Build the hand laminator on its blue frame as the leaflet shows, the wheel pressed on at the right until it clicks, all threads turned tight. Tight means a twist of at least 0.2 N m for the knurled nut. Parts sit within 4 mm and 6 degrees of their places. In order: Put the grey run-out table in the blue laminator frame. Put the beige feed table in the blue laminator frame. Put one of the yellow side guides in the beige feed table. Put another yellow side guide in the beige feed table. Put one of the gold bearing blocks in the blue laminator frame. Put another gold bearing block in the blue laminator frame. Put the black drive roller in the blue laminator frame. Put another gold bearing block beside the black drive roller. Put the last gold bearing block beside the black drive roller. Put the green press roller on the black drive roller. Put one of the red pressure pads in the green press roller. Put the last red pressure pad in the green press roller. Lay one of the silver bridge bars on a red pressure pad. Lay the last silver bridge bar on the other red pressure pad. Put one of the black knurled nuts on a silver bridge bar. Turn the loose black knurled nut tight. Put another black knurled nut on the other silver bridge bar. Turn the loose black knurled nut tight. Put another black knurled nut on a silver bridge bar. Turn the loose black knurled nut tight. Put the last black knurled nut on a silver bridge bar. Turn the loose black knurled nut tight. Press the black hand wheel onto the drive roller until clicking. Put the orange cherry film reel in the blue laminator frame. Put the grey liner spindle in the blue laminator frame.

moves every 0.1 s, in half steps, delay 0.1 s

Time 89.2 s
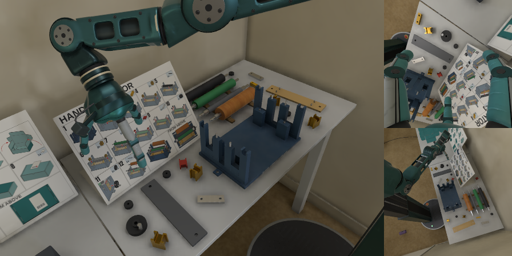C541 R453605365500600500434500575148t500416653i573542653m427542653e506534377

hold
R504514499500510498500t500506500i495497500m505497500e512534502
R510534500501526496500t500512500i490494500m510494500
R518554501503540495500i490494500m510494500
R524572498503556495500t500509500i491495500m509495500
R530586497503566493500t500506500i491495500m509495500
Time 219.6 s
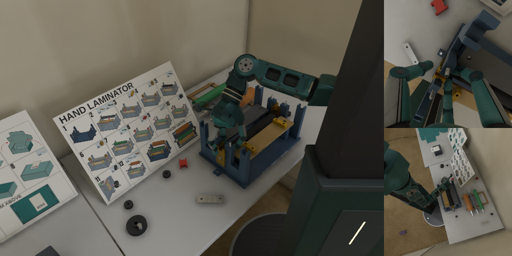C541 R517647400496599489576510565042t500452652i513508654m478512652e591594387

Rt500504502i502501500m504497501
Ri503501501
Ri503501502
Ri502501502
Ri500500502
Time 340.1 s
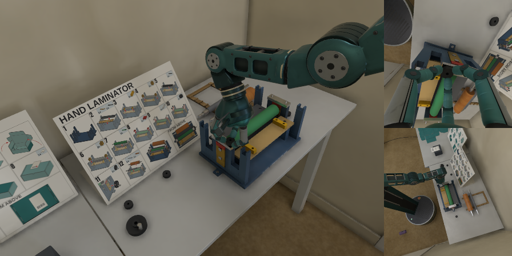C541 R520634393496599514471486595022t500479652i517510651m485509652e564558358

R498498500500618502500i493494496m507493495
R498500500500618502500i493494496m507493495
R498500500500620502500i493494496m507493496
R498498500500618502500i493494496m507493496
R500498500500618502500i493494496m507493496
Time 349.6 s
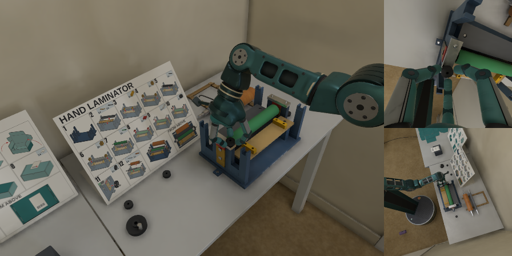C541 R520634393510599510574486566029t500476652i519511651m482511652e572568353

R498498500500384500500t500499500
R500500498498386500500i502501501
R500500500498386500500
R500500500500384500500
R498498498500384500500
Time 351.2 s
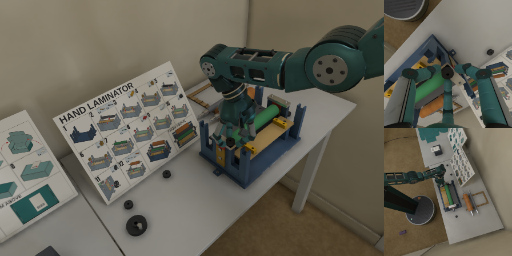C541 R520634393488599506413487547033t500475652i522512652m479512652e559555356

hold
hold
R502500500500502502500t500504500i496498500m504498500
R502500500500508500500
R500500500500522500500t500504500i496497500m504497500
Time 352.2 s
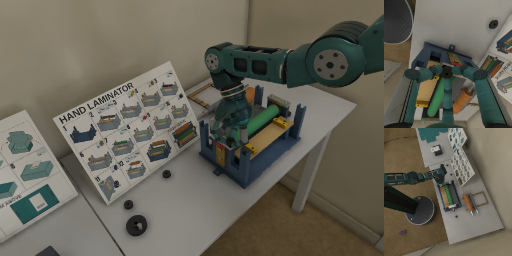C541 R519634393495599513467486593023t500478652i516509651m483510652e562556358

R500500500500616500500t500506497i497498498m505497497
R500500500500616500500t500507497i495497498m506496497
R500500502500616502500t500508497i494496497m508495496
R500500500500614502500t500508497i493495497m508494496
R502500500500614502500i494496497m508494496
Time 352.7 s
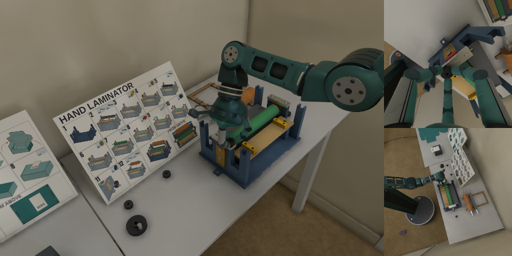C541 R520634393509599511566486573022t500479652i515509651m483510652e572567353

R502500500500616500500i494496497m508494496
R502500498500616500500i494495497m508494496
R500500498500616500500
R498502498500614500500i494495497m507494496
R496502501500608500500i494495497m507494496
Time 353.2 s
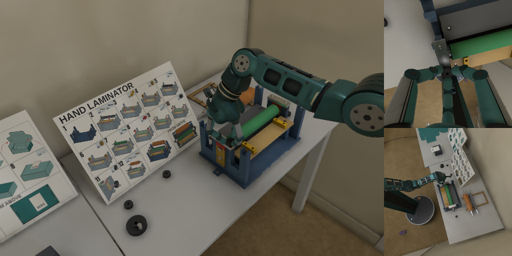C541 R520634393514599496596486477021t500479652i515509651m484509652e576574345

R496500499502568502500i494495497m507494496
R496500499502524502500i494495497m507494496
Ri493494496m507494496
Ri493494496m507494497
Rt500505498i494495497m505496498
R498502498500496498500t500501499i498498499m502499499
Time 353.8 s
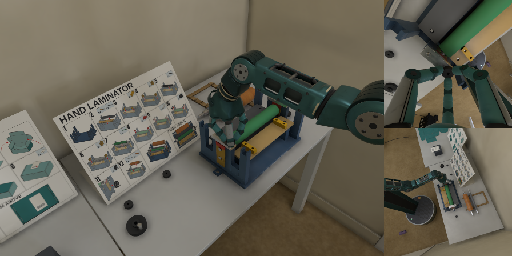C541 R519634393511599493585487448021t500480652i516509652m484509651e577575343

R498500498500490498500t500499500i501500500m499500500
R500500498500478498500t500498500m499501500
R502502498500462500500t500498500i501501500m498501500
R504504499500430502500t500497500i501501500m498501500
R506504499501400504500t500498500m498501500
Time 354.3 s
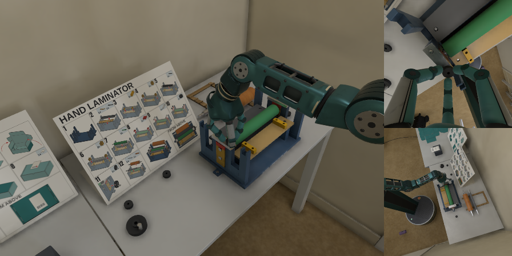C541 R519634393512599496594487469026t500478652i519511652m483510652e577575344

R504504501499386508500t500499500
R502504502496384511500t500499500i502501500m498501500
R498502502492384511500t500499501m498501501
R498502500490392512500i502501500m497501501
R498500500491434509500
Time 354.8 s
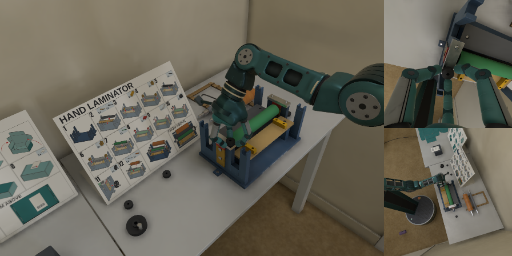C541 R520635393503600503575496566031t500476652i521512652m480511652e573567355

R500500500497476505500t500499500
hold
hold
hold
R498500500
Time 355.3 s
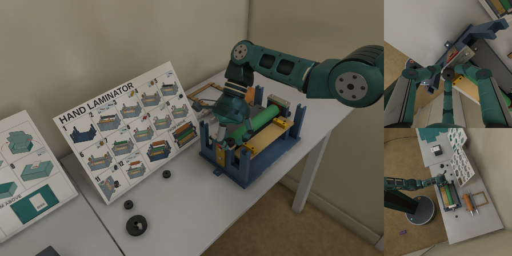C541 R520635393500600501560500580033t500475652i521512652m479512653e573565357

Rt500505500i496497500m505497500
Rt500511500i491495500m510494500
Rt500507500i495497500m505497500
Rt500506497i491495495m511494494
Rt500516489i477487483m525486482
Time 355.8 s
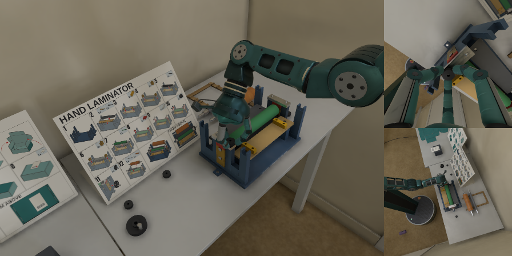C541 R519635393500600501561500580023t500481653i518510653m482511654e572565357

R500500502t500520487i472484479m529483478
Rm528484480
Rt500521487i471483478m530483477
Rt500524485i468481475m533481473
Rt500527482i465480470m536479468
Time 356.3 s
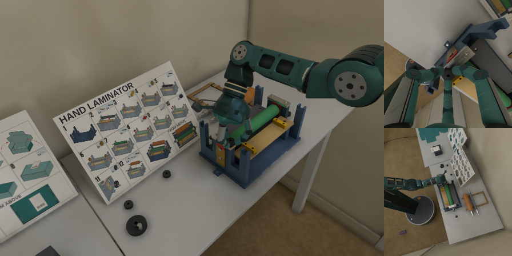C541 R520635393500600501561499579020t500483650i516509651m484509652e572565357

Rm536479469
hold
Rt500526483
R500496500500508500500
R500496500500522500500
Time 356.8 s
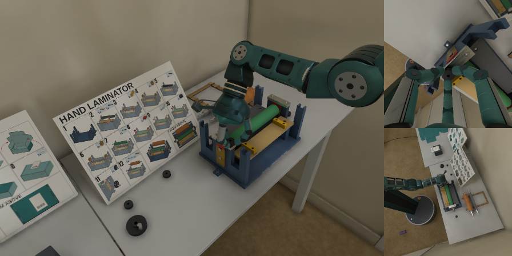C541 R519635393500600501563499578019t500483650i516509651m484509651e573565357

R500496502500540500500t500524485i467481474m534481473
R500496502500558500500t500519489i473484481m528484480
R500496500500568502500t500518491i475485483m527485482
R500496500500572502500t500518490
R500496500500572500500t500521488i471483479m530483478
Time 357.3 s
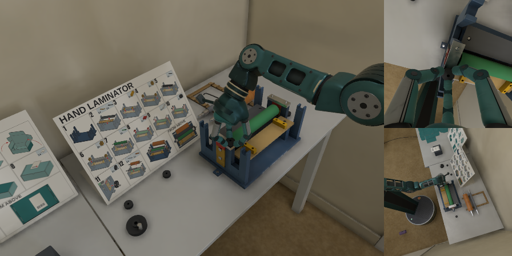C541 R520635393500600500593500536020t500482650i516509651m484509652e579573349

R500498500502572500500t500524485i468481475m533481473
R500498498502572500500t500527482i465480470m536479469
R500496498500572500500i466480471
R500496498500572500500
R500496498500572500500t500526483
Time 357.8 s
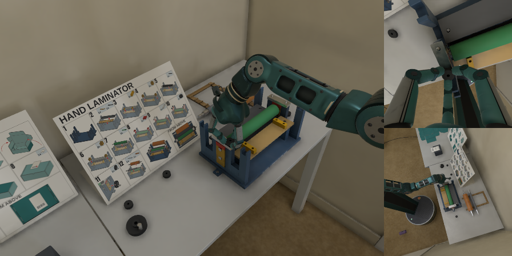C541 R520635393501600500596499472019t500483650i516509651m484509651e582578341

R498496498502556502500
R498496498502530502500
hold
hold
Rt500520489i472484480m529483479
Rt500507497i489494495m511494495
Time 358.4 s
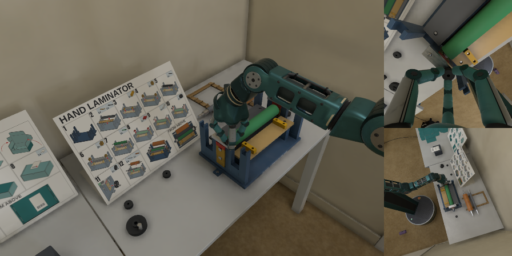C541 R519635393500600500586500449019t500483650i516509651m484509651e583579339

Rt500499500i500500501m500500501
Rt500499500i501500500m499500500
Rt500498499i501500499m499501499
Rt500498500i501500499m499500499
Rt500496500i501501499m498501499
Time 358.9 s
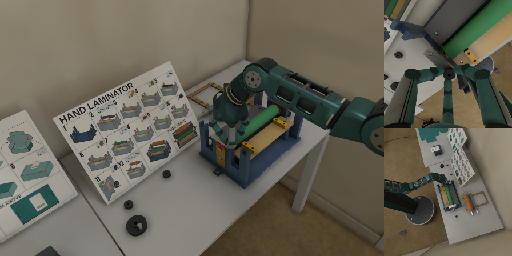C541 R519635393500600501586500448026t500481650i519511652m481511652e582579339

Rt500498500
Ri501500499
hold
R504498501500498498500
R513478508501494496500
R527460518503484491500t500498501i501501500m498501500
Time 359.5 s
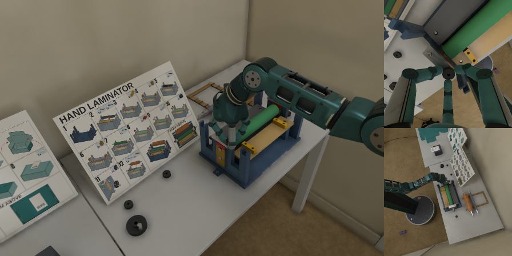C541 R520633394502600501587499450029t500479650i521512651m480512652e583579339

R557466540508466485500t500496502i502501501m497501501
R584480560512448476500t500495502i502501501
R598490570514436473500i502501502
R601490575514430473500i502501501
R603488577516428471500
